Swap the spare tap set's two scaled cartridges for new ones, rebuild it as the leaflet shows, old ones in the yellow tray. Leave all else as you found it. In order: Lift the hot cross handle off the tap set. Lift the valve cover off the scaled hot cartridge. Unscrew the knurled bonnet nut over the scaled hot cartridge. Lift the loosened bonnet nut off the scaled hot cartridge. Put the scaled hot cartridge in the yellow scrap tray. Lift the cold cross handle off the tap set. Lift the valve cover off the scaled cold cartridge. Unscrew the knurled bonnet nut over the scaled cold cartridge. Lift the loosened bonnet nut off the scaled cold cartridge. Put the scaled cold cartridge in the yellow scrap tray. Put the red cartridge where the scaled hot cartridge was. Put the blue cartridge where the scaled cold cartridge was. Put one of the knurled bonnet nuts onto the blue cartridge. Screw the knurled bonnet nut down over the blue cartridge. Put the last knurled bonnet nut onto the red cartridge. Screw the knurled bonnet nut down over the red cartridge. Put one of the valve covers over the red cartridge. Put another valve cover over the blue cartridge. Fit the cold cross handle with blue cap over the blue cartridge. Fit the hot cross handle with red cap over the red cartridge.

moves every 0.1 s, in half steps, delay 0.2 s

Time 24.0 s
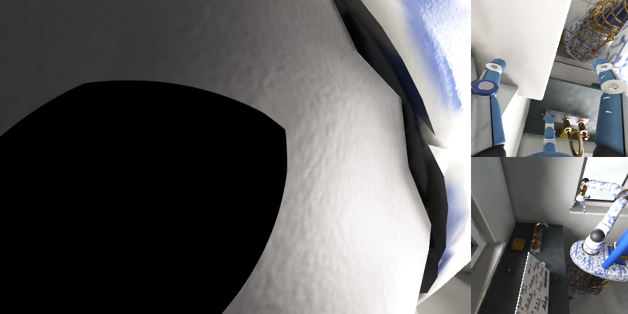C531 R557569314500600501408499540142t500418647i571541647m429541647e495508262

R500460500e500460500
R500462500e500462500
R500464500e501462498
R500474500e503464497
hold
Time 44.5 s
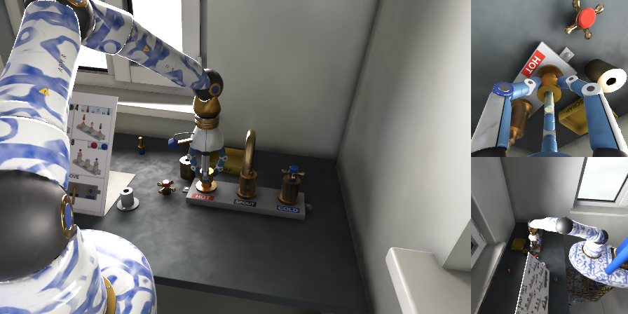C531 R487624430500600500469500595030t500477646i519511646m480511646e433520385

R500496500500392500500e526480491
R500496500499392502500
R500496500499394502500
R500496500500394500500e528482490
R500496500500394500500t500515493i479488489m521489489
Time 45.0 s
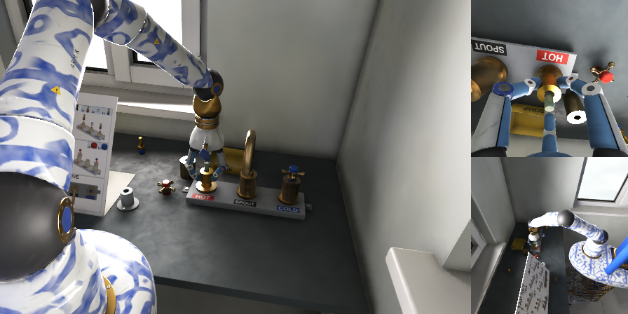C531 R487624430500600500405500532030t500477646i520511647m481512646e441514382

R500496500500394500500t500505498i493496497m507496497e529484488
R500498500502402501500t500499500i500501500m499500500e539482486
R500496500502438501500t500499500i501500500m499501500
R500498500500486500500t500498500i501500500m499501500
R500500500498542499500t500498500i502500500m499501500
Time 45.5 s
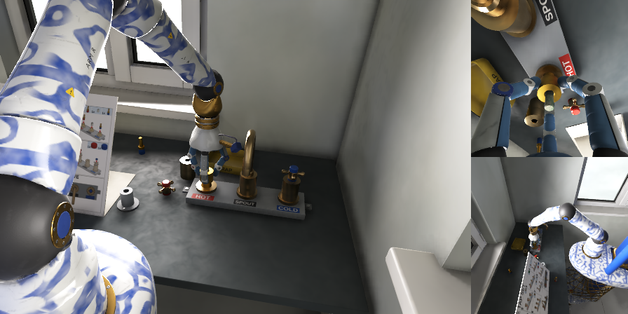C531 R487624430500600501415500448034t500475646i521513647m478512647e449510379

R500500500500586500500t500494500i505503499m495503500
R500500500500604500500t500495500i506504499
R498500499500608500500t500497500
R500500500500606500500i502501500e465518512
R500500500500608500500
